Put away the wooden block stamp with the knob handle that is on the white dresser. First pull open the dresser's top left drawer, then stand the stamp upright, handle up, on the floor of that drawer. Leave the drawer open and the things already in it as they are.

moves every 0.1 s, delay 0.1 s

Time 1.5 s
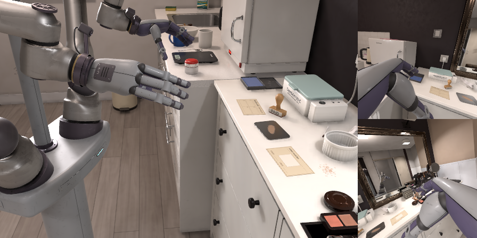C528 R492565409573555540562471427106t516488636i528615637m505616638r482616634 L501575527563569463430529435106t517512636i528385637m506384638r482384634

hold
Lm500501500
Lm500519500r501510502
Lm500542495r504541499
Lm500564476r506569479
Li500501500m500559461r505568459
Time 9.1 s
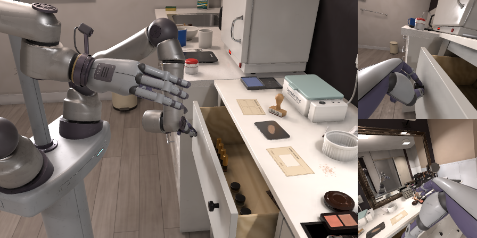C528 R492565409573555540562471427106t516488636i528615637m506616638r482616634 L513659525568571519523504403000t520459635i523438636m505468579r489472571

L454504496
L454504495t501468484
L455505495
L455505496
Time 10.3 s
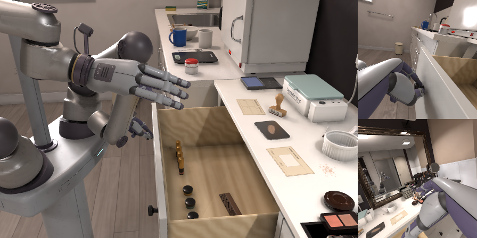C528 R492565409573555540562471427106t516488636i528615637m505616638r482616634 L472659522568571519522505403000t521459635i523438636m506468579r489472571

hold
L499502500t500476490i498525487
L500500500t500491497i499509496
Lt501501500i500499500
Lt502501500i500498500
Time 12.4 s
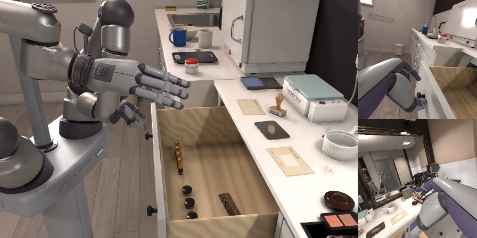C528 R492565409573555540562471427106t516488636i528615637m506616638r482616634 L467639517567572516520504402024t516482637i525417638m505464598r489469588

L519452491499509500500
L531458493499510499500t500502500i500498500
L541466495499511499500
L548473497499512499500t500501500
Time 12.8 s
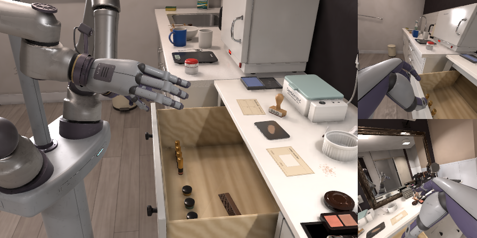C528 R492565409573555540562471427106t516488636i528615637m506616638r482616634 L476617513568573505505501400025t516482637i525416638m506464598r489469588

L552478499498512499500
L553482500498513499500
L555485501498513499500
L556487501498513499500
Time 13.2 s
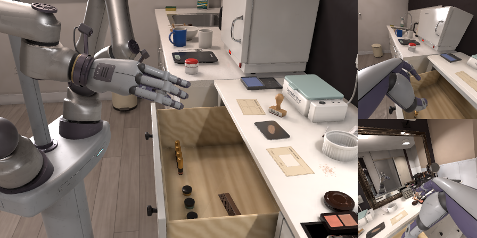C528 R492565409573555540562471427106t516488636i528615637m505616638r482616634 L495610511567573492489499401026t516483637i526415638m506464598r489469588

L557489501498514498500
L556491502499514498500
L556492501499513499500
L557493500498512499500
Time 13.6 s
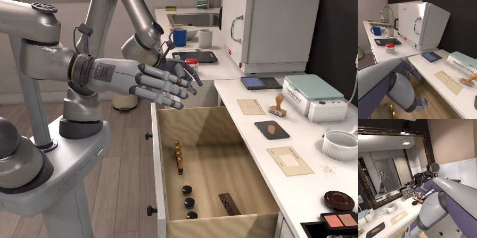C528 R492565409573555540562471427106t516488636i528615637m506616638r482616634 L519605511565573477470496405026t516483637i526415638m506464598r489469588

L557495500498512499500
L558498499498512499500
L557500498498511499500
L556502496499510499500
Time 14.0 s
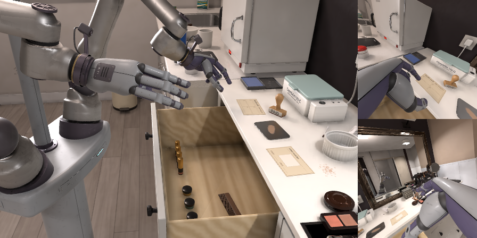C528 R492565409573555540562471427106t516488636i528615637m506616638r482616634 L543603510559572463454493412026t516483637i526415638m506464598r489469588

L555505494499509500500
L551508493499507500500
L543509493499505499500
L531509493
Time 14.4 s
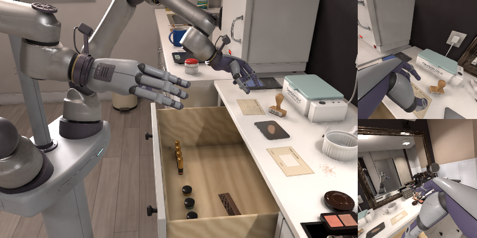C528 R492565409573555540562471427106t516488636i528615637m506616638r482616634 L565605506553572455443491419026t516483637i526415638m506464598r489469588

L520508495500501499500
L511505497
hold
hold
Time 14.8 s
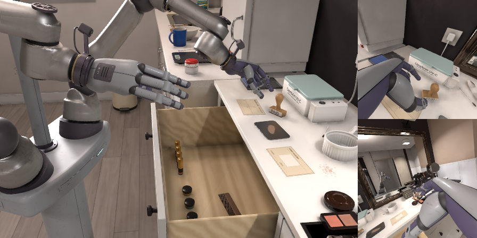C528 R492565409573555540562471427106t516488636i528615637m506616638r482616634 L574608504553571453440492420026t516483637i526415638m505464598r489469588

hold
L506508495t500499500i500501500
L512516490
L516521486
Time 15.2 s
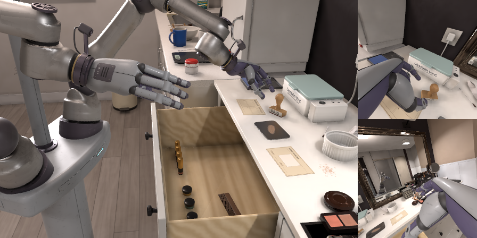C528 R492565409573555540562471427106t516488636i528615637m505616638r482616634 L575609503553571453440492420026t516483637i526415638m505464598r489469588

L516522485
L514520486
L510514490
L505507495
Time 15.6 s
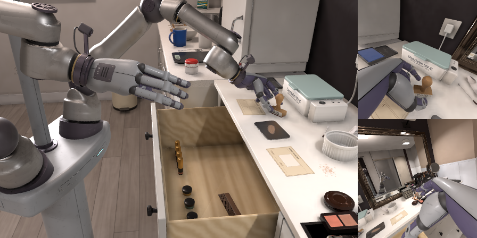C528 R492565409573555540562471427106t516488636i528615637m505616638r482616634 L582618497553571453440492420025t516482637i525416638m505464598r489469588

hold
hold
Lt500497500i500502500
Lt500495500i500504500
Lt500495500i500504500
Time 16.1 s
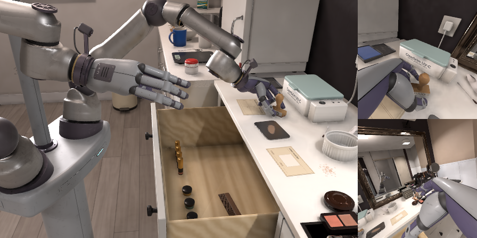C528 R492565409573555540562471427106t516488636i528615637m505616638r482616634 L583620496553571453440492420023t517481637i525417638m506464598r489469588

Lt500495500i500504500
Lt500495500i500504500
Lt500495500i500504500
Lt500495499i500504500
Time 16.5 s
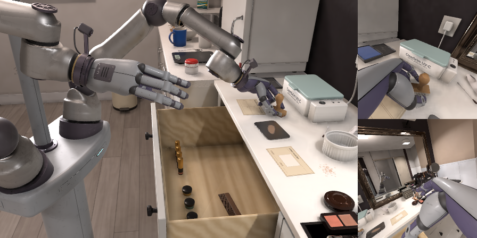C528 R492565409573555540562471427106t516488636i528615637m506616638r482616634 L583620496553571453440492420016t517475637i525422638m505464598r489469588

Lt500495499i500504500
Lt500495500i500504500
Lt500497500i500504500
Lt500497500i500504500
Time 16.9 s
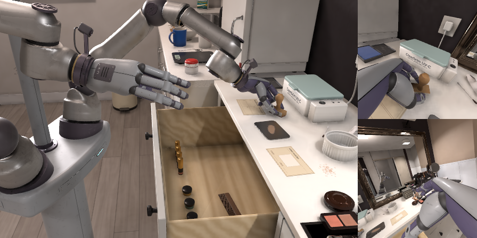C528 R492565409573555540562471427106t516488636i528615637m506616638r482616634 L583620496553571453440492420007t517469637i524427638m506464598r489469588

Lt500501500i500499500
Lt500494498i499506498m500500499r500500499
Lt501487496i499513496m500502495r500502495
Lt501482495i498518494
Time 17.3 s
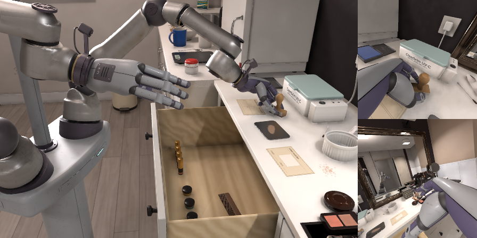C528 R492565409573555540562471427106t516488636i528615637m506616638r482616634 L583620496553571453440492420005t517468637i524428638m506464598r489469588

Lm500502495r500501495
Lm500502495r500501495
Lt503484495m500502495r500501495
Lm500502495r500501495
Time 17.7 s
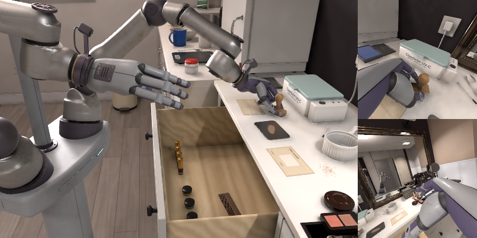C528 R492565409573555540562471427106t516488636i528615637m506616638r482616634 L583620496553571453440492420001t516466636i524430637m506467592r489471581

L500499500m500501495r500501495
L498494500m500501495r500501495
L494487500m500501495r500500495
L488479499500497500500m500501495r500500496
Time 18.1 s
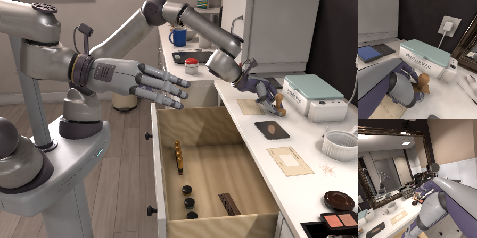C528 R492565409573555540562471427106t516488636i528615637m505616638r482616634 L583619496553571453440492420000t516466636i524430637m505468586r489473575

L482474498500494500500
L473477497500489500500m500500497r500500498
L467484497500485501500
L464491496500483501500m500499498
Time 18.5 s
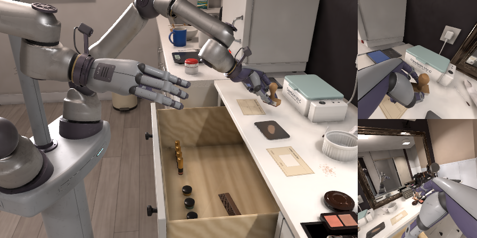C528 R492565409573555540562471427106t516488636i528615637m506616638r482616634 L575609496557571458448492415000t515466636i524430637m505469581r489473571

L466497497500482500500
L467500496500482500500
L469500496500482501500
L471500496500482501500
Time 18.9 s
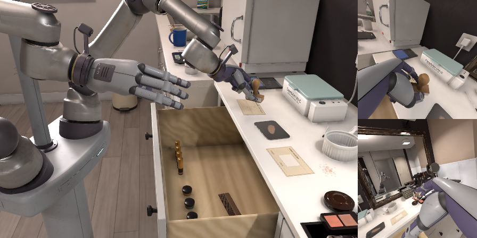C528 R492565409573555540562471427106t516488636i528615637m505616638r482616634 L561606495566570474471491405000t515466636i524430637m505468579r489472570

L471500496500482501500
L471501496500482501500
L472503496500482500500
L472507496501482500500t505484495
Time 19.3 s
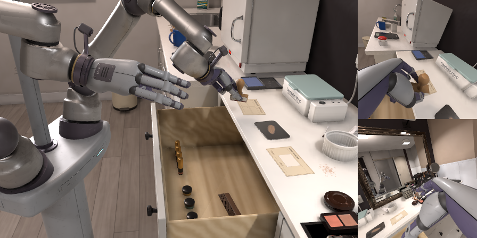C528 R492565409573555540562471427106t516488636i528615637m506616638r482616634 L548606494570571492497491400000t515466636i524430637m505468579r489472570

L471511496501482501500
L474518497500482501500
L477524497500483500500
L484528498500486500500
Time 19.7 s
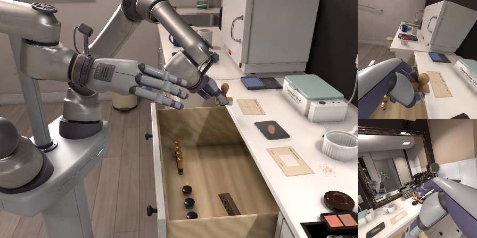C528 R492565409573555540562471427106t516488636i528615637m506616638r482616634 L536610494570571511524492403001t517466636i524430638m506468579r489472570

L491527498500490501500
L496522499500494501500
L498513500
L500506500499499500500
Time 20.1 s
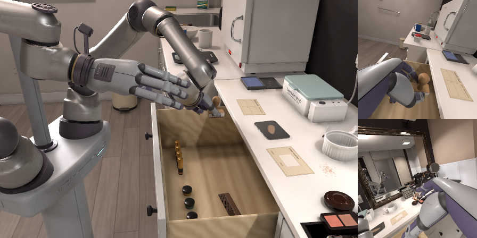C528 R492565409573555540562471427106t516488636i528615637m506616638r482616634 L531621493567571522539492408001t517466636i524430638m505468579r489472570

L500502500
hold
hold
L501510500
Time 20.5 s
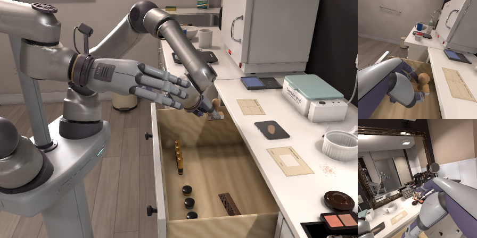C528 R492565409573555540562471427106t516488636i528615637m506616638r482616634 L531623493567571522540491409001t517466636i524430638m505468579r489472570

L502522500
L503534500
L504541500
L505549500
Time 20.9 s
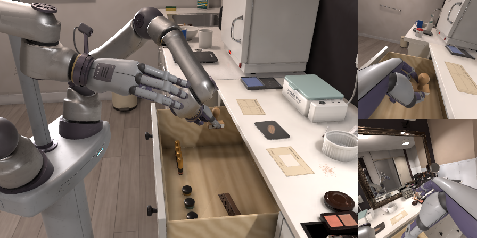C528 R492565409573555540562471427106t516488636i528615637m506616638r482616634 L532634493567571522540491409001t517466636i524430638m506468579r489472570

L504552500
L504553500
L504553499
L505553500
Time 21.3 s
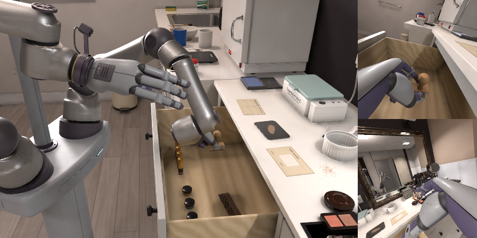C528 R492565409573555540562471427106t516488636i528615637m505616638r482616634 L534659493567571522540491409001t517466636i524430638m506468579r489472570

L505551500
L504549500
L503543500
L503534500
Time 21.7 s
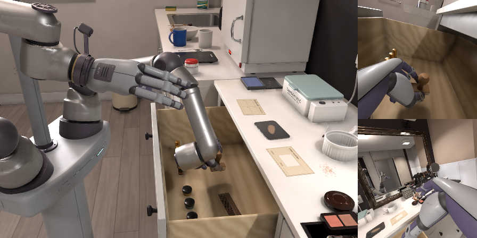C528 R492565409573555540562471427106t516488636i528615637m505616638r482616634 L536680494567571522540491409001t517466636i524430637m505468579r489472570

L502525500
L501516500
L501510500
L501504500
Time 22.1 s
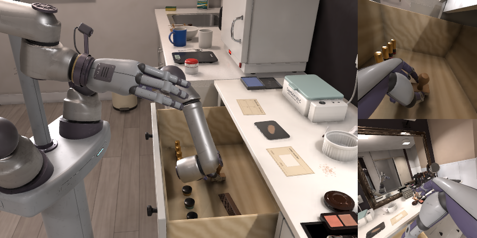C528 R492565409573555540562471427106t516488636i528615637m505616638r482616634 L536688493567571522540491409001t517466636i524430638m506468579r489472570

hold
L500502500
hold
Lt502488497i499513496
L500501500t501496499i500504499
L500499500t500501500i500499500
Lt500501500i500499500
Lt500502500i500498500
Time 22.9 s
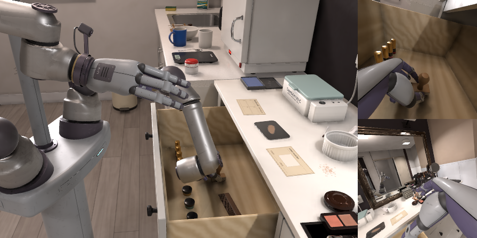C528 R492565409573555540562471427106t516488636i528615637m506616638r482616634 L536688493567571522539491409002t517467636i524429638m505468579r489472570

L500500500501500500500t500502500i500498500
Lt500507500i500494500m500500503r500500503
Lt500511500i501491500m500498510r500499510
Lm500498510r500499510
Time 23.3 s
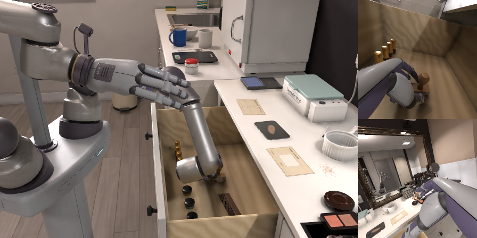C528 R492565409573555540562471427106t516488636i528615637m506616638r482616634 L537688493567571522539492408010t517472636i525424638m506468581r489472572

Lm500497510r500498510
Li500498500m500497509r500498509
Lm500498508
Lm500499506r500499504
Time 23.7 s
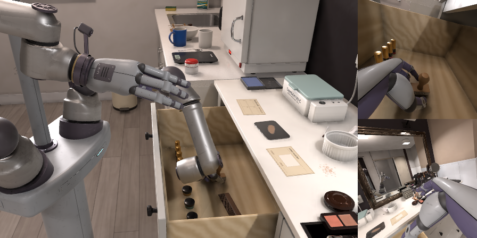C528 R492565409573555540562471427106t516488636i528615637m505616638r482616634 L537688493567571523539492408021t517480636i525418638m505465592r489471584

Lm500499503r500499502
hold
hold
L499494500
L498488500
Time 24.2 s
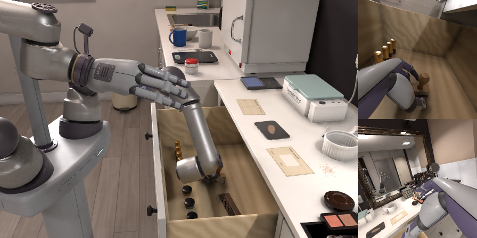C528 R492565409573555540562471427106t516488636i528615637m506616638r482616634 L536688493567571523539492408023t517480636i525418638m506464598r489469588

L497482499
L497478499
L495470499
L494463498
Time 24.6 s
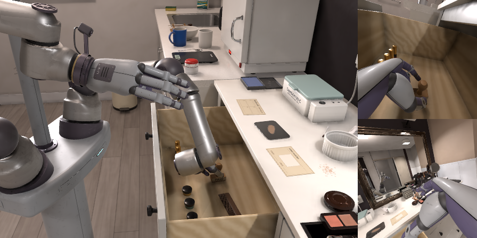C528 R492565409573555540562471427106t516488636i528615637m505616638r482616634 L535679493567571522539492408023t517480636i525418638m505464598r489469588

L493456498
L493452499t500504500i500497500
L494450499t500509500i501491500
L495451500t500514500i501486500
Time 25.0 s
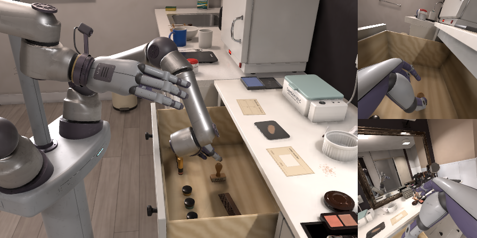C528 R492565409573555540562471427106t516488636i528615637m506616638r482616634 L532660493567571522539492408026t517482636i525416638m506464598r489469588

L495450500t500517500i502483500
L494450500t500516500i502485500
L492451500500500500500
L490453500
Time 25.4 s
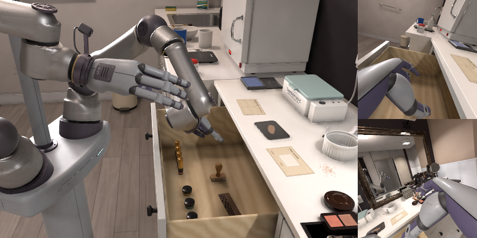C528 R492565409573555540562471427106t516488636i528615637m506616638r482616634 L530638492567571522539492408055t516501636i527396638m505464598r489469588

L486453500
L484454499
L483458499
L484464499
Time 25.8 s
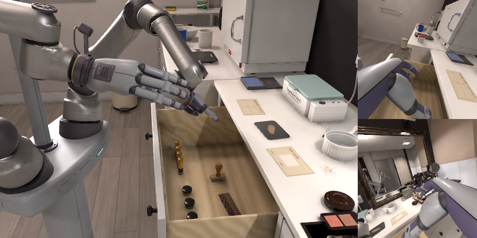C528 R492565409573555540562471427106t516488636i528615637m506616638r482616634 L523618492567571522539491408059t517504636i528394638m506464598r489469588

L486472499
L490481499
L495490499
hold
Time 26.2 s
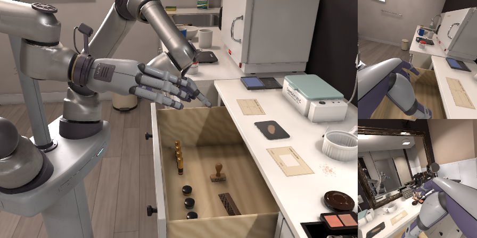C528 R492565409573555540562471427106t516488636i528615637m505616638r482616634 L518606492567571522539492408059t517504636i528394638m505464598r489469588

L500500500
hold
hold
hold
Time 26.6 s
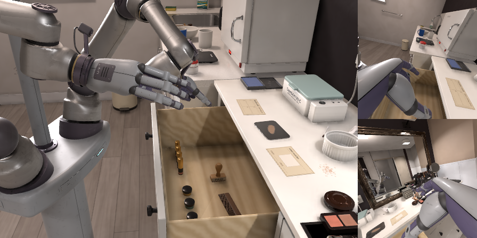C528 R492565409573555540562471427106t516488636i528615637m506616638r482616634 L518606492567571522539492408059t517504636i528394638m505464598r489469588

hold
hold
hold
hold
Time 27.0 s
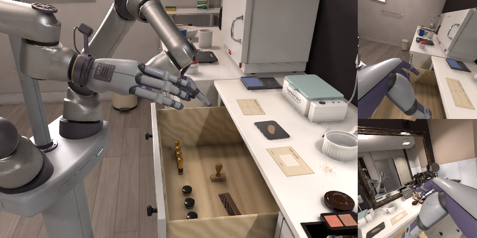C528 R492565409573555540562471427106t516488636i528615637m505616638r482616634 L518606492567571522539492408059t517504636i528394638m506464598r489469588

done
